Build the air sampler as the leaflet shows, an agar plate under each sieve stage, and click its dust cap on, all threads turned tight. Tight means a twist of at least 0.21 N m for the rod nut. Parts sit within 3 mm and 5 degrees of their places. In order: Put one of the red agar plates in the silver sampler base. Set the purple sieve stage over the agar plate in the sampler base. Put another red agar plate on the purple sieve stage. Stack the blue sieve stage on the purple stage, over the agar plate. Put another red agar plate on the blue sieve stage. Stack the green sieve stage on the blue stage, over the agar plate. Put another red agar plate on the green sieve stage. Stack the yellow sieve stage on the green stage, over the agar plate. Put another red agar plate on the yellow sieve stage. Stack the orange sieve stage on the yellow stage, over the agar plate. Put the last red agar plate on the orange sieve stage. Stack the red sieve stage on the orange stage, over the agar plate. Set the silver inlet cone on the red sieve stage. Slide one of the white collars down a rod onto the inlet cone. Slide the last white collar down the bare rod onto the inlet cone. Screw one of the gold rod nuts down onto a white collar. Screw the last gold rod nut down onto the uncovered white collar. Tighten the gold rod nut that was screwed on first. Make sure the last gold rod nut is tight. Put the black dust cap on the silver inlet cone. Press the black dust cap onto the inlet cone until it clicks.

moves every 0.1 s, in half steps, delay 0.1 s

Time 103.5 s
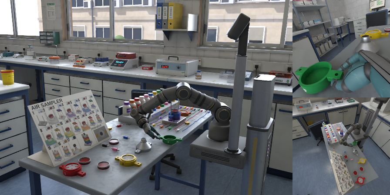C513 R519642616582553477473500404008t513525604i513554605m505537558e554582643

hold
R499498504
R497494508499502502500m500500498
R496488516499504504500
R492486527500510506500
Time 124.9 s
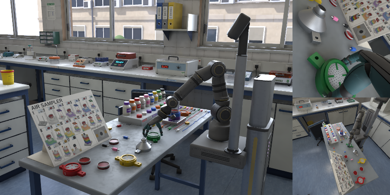C513 R512643625500600500401500483081t512490603i518588605m503589605e599549642

hold
Ri500499500
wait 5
R499496502
R499488502
R499482502
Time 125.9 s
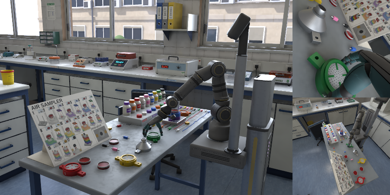C513 R512643625500600500401500483081t512490603i518589604m503589605e599549642

R502484501
R504492501
R503502503
R501510503
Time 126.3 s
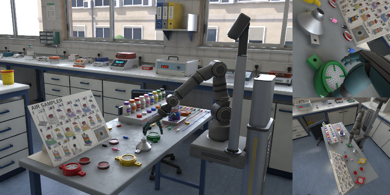C513 R512640625500600500401500483081t512490603i518589604m503589605e601548642

R499512502
R499510502
hold
hold
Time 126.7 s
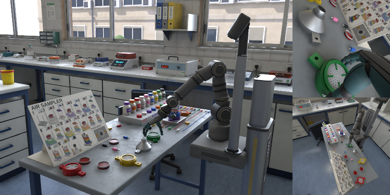C513 R512642625500600500401500483081t512490603i518589604m503589605e600549642

hold
Rt500505501i500496501m500498500
Rt500510501i500491501m500495500
Rt500510501i500491501m500495500
Rt500503501i500498501m500495500
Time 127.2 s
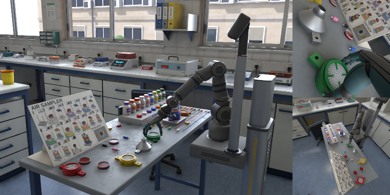C513 R512642625500600500401500483077t512495604i518584605m503586605e599549642

Ri500499501m500495500
Rm500499500
Rt500508501i500494501
Rt500513501i500492501m500499500
Rt501514501i499491501m500497500
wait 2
R500496500
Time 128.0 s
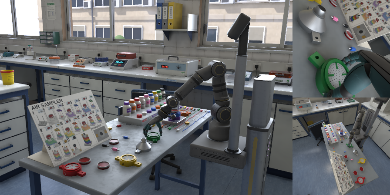C513 R512642625500600500401500483074t512497604i518584605m503583605e599549642

R500492500t500517501i500487502m501495501
R499488502t500521501i500485502m501493501
R499486502
R501486503t501521501m500494500
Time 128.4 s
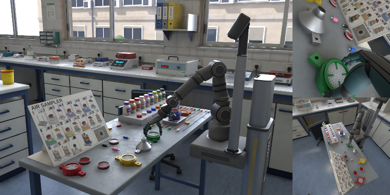C513 R512641625500600500401500483073t512497604i518583605m503583605e600548642

R499488502
R499492502
hold
hold
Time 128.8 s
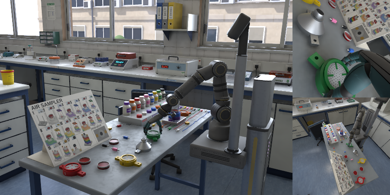C513 R512640625500600500401500483073t512497604i519583605m503583605e601548642

R501472503500502500500
R502442505500506500500
R504400512500514500500
R508374524500520500500
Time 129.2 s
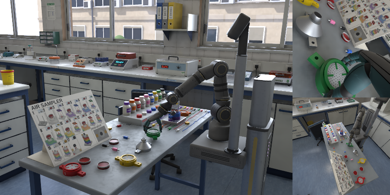C513 R512633625500600500401500485073t512497604i519583605m503583605e606548643

R518360545498526499500
R527364565498528499500
R536378588498528499500
R543392605500528500500
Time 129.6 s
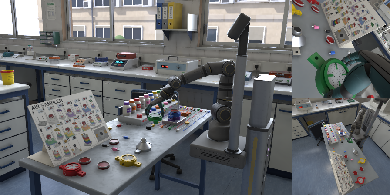C513 R516609633500600499400500501073t512497604i519583605m503583605e620548645

R548410620500528500500t502521501i498486502e559512513
R554426628500528500500e553512513
R555444635498528499500
R558456640498528499500
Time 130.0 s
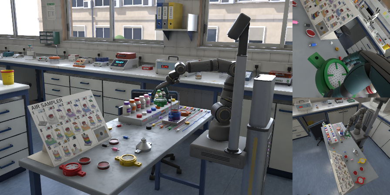C513 R523595651499600499401500516073t513498604i518584605m503583605e628549647

R558468644499528497500
R559476647501528498500
R559486647501528498500
R559494643500528500500
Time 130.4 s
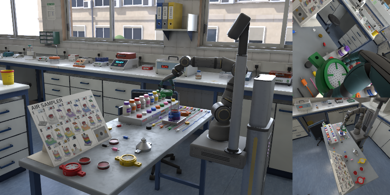C513 R536588680500600498406500535073t513498605i517584605m503583605e634551647

R548510620500524500500
R538524590501520498500
R520522552501512498500
R508512524
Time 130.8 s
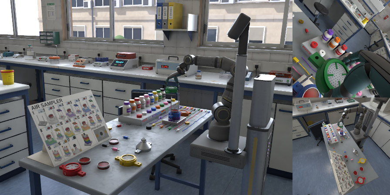C513 R544589699499600497412501547073t513498605i517584605m503583605e633551647

hold
hold
Rt500521500i500485501
hold
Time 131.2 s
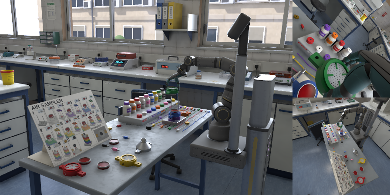C513 R545591701500600497413501549073t513498605i517584605m503583605e632551647

hold
hold
R497500501
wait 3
R508500495
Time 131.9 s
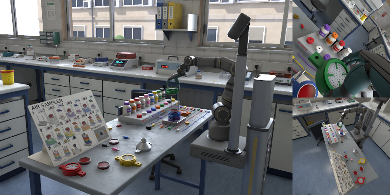C513 R545591701500600497413501549073t512498604i518583605m503583605e632551647

R519502490
R523502489500498500500
R522504491
R515506495
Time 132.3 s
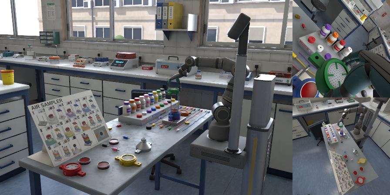C513 R547591700500600498413501549073t512498604i518583605m503583605e635552646

R510508497
R503510499
R500510500
R499512502e504502506
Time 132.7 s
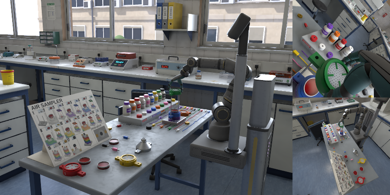C513 R549593699500600498413501549073t512498604i518583605m503583605e638553645

R499514502
R499510502
hold
hold
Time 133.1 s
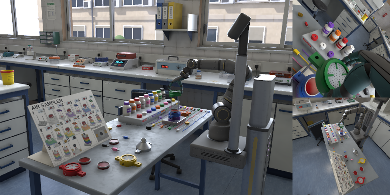C513 R549595699500600497413501549073t512498604i518583605m503583605e638553646

hold
R499514502
R499530502
R500552500
R500568500
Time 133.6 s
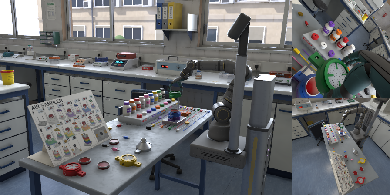C513 R549598699500600497413501549073t512498604i518583605m503583605e638553646

R500580500
R499582502
R499582502
R499578502
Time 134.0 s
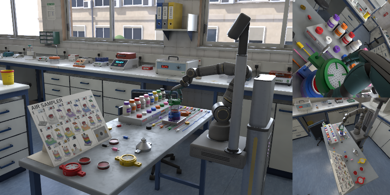C513 R549613699500600497413501549073t512498604i518583605m503583605e637552646

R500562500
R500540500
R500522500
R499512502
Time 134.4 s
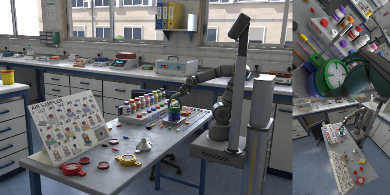C513 R549623699500600497413501549073t512498604i518583605m503583605e635551647

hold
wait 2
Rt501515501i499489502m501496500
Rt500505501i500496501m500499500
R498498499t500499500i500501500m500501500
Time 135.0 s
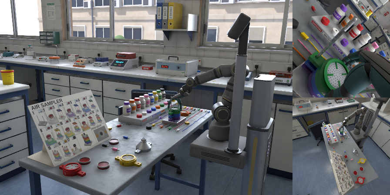C513 R549625699500600498413501549073t511497604i518584605m503583605e634551647

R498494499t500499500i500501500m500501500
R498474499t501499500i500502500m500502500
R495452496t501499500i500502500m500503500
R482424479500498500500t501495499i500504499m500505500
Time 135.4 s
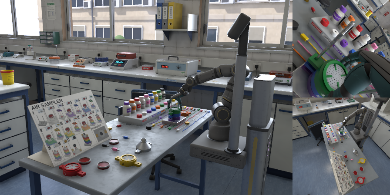C513 R549621698500600498413501549078t511495604i519587605m503585605e635552647

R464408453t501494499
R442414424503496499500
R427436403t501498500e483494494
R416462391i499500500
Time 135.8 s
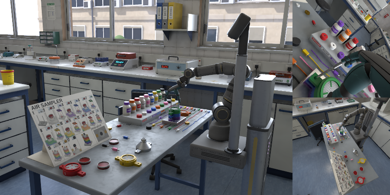C513 R540606687500600499412501547081t512489603i519590604m503589605e635551644

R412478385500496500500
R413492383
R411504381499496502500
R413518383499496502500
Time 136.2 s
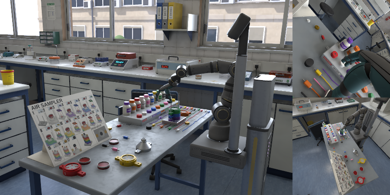C513 R524603666501600500411501546081t512489603i518590604m503589605e625549643

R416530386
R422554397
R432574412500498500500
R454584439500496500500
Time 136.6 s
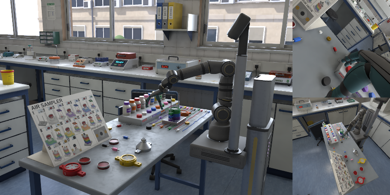C513 R511610648501600500410501545081t512489603i518590604m503589605e615547643

R474578465
R491550488499498502500
hold
hold
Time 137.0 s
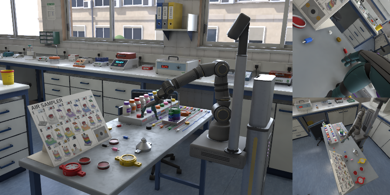C513 R506622642501600500410501543081t512489603i518590604m503589605e604548643

R501500503
hold
B500501500
B500507500
B500519501
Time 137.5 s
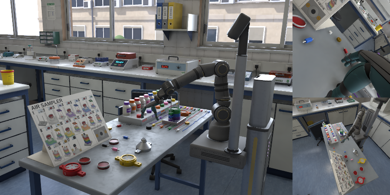C513 R506622641500600500410500543081t512489603i518590604m503589605e604548643

B500532501
B500544501
B499554501
B499560501
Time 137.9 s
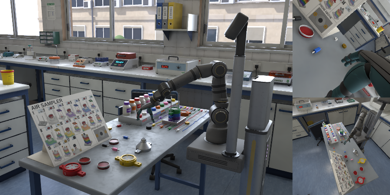C513 R497622626500600500410500543081t512489603i518590604m503589605e595548627

B499563502
B500563502
B500561502
B500555501
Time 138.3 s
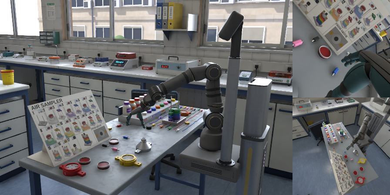C513 R484623602500600500409500542081t512489603i518590604m503589605e581548604

B499546501
B499534501
B500521500
hold
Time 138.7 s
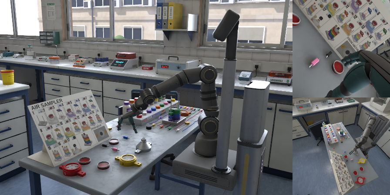C513 R476623588500600500409500542081t512489603i518590604m503589605e574548590

hold
hold
hold
hold
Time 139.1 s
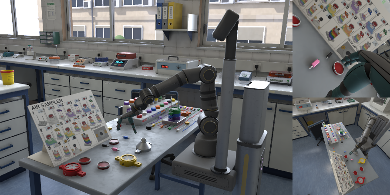C513 R476622588500600500409500542081t512489603i518590604m503589605e574548590

hold
R499500497i500498501
R488500474500496500500t500505502i500491502m501495500
R475500444500490500500
R459502407500482500500m500495500
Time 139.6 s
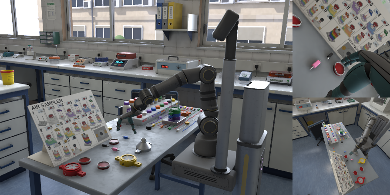C513 R475623585500600500409500541081t512492604i518584605m503587605e571548590

R447504381500478500500t500506500i500498500m500495500
R441508364499476502500t500502501i501500500m499500500
R438512359497476501500t500507501i500496500m500498500
R438520359497480501500t500501500i500501500m500500499
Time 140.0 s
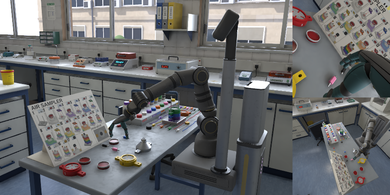C513 R465624564500600501404500528073t512496605i518580606m503583605e558552586

R440530366497486501500t500505501i500497501m500497500
R453544389499492502500t500511501i500493501m500495501
R467552422t500498499i500502499m500499500
R481540457t500501500i500500499m500498500
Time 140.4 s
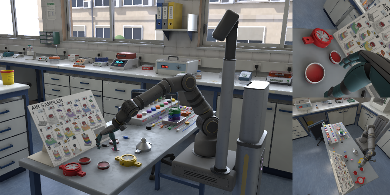C513 R455630541501600500402501520059t513505606i518575607m503579606e543561578

Rt500493498i500504499m500501500
Rt500496499i500502500m500501500
hold
hold
